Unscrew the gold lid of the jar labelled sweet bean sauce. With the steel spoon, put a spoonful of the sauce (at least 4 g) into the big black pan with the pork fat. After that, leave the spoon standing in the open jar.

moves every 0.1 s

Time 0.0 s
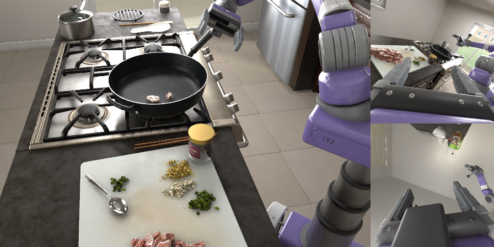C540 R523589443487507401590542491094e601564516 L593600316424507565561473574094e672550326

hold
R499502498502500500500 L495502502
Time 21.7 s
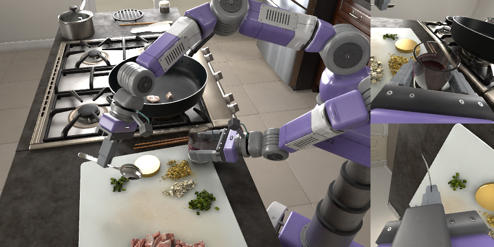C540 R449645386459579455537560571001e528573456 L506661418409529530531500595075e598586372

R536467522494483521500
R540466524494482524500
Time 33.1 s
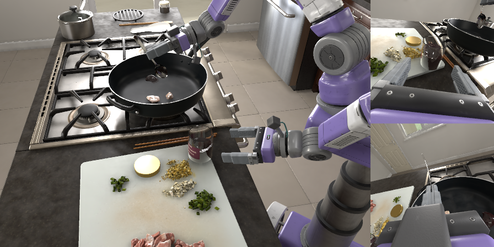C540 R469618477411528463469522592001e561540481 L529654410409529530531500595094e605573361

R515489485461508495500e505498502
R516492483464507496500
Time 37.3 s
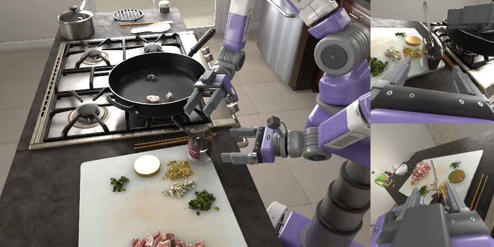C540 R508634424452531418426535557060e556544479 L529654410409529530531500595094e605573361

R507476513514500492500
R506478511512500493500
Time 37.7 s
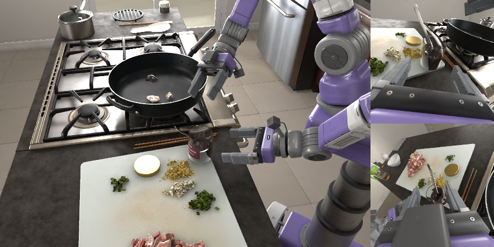C540 R510625429456550426429531563060e569528466 L529654410409529530531500595094e605573361

R501497502502500498500
hold
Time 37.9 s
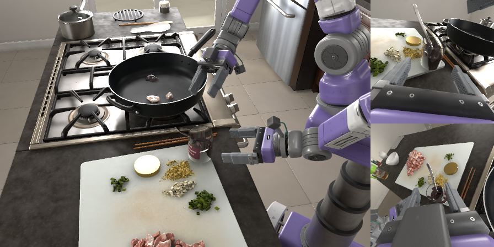C540 R511624430456552427430531564060e570527465 L529654410409529530531500595094e605573361

hold
hold
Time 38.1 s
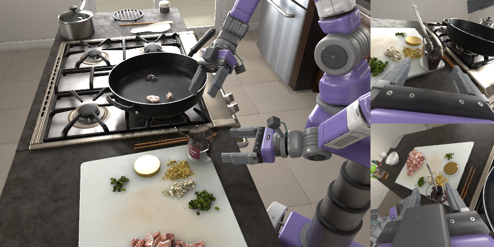C540 R511624430456552427430531564060e570527465 L529654410409529530531500595094e605573361

hold
hold
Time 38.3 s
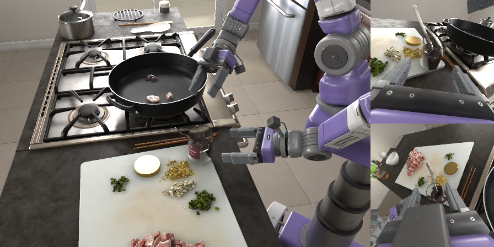C540 R511624430456552427430531564060e570527465 L529654410409529530531500595094e605573361

hold
hold
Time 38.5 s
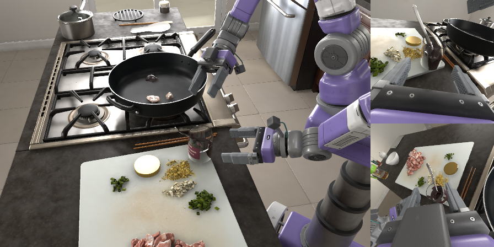C540 R511624430456552427430531564060e570527465 L529654410409529530531500595094e605573361

hold
hold
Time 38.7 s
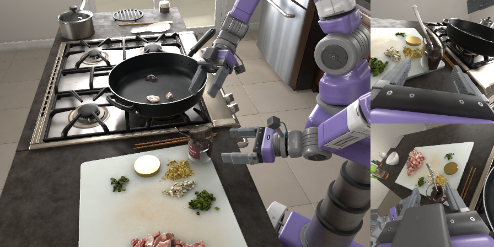C540 R511624430456552427430531564060e570527465 L529654410409529530531500595094e605573361

hold
hold
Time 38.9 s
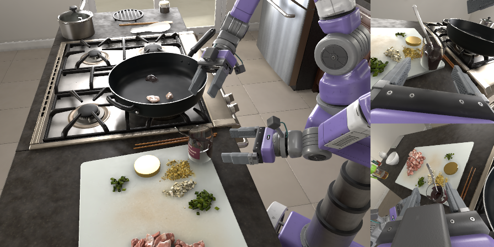C540 R511624430456552427430531564060e570527465 L529654410409529530531500595094e605573361

hold
hold
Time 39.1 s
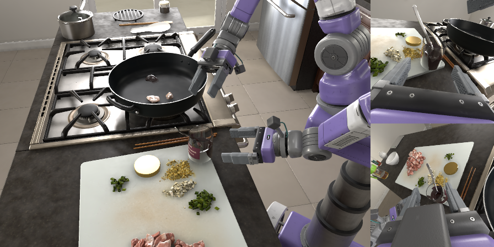C540 R511624430456552427430531564060e570527465 L529654410409529530531500595094e605573361

hold
hold
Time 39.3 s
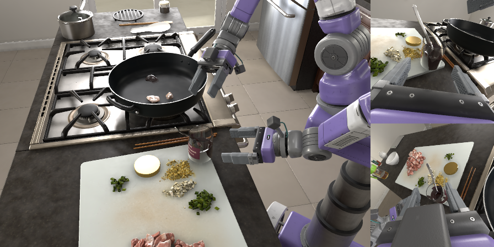C540 R511624430456552427430531564060e570527465 L529654410409529530531500595094e605573361

hold
hold
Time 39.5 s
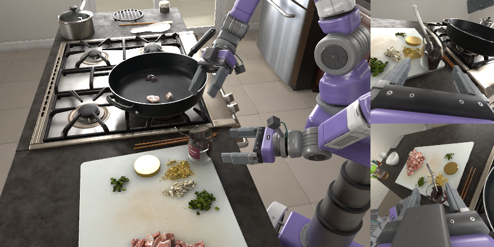C540 R511624430456552427430531564060e570527465 L529654410409529530531500595094e605573361

hold
hold
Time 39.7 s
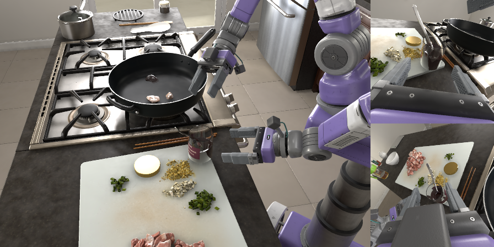C540 R511624430456552427430531564060e570527465 L529654410409529530531500595094e605573361

hold
hold
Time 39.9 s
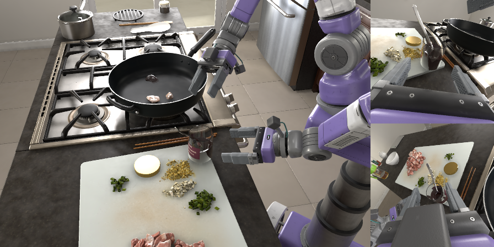C540 R511624430456552427430531564060e570527465 L529654410409529530531500595094e605573361

hold
hold
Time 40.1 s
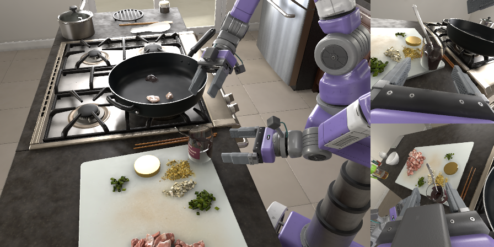C540 R511624430456552427430531564060e570527465 L529654410409529530531500595094e605573361

done
